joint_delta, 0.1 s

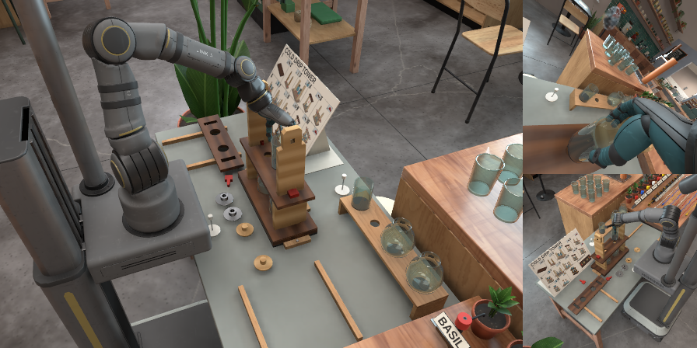R joints -106 22 -88 125 -19 40 79, 424 70 288, 0 0 -100, 71 -71 0, 49, tips 12 8 105, 18 69 105, 3 70 105. Torso joints 577. Base. Camera 72 -788 1011, 24 70 -67, 94 -34 -3

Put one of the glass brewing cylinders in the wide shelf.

R532512534507508481504485t501523497i499486498m500491498 B500500500
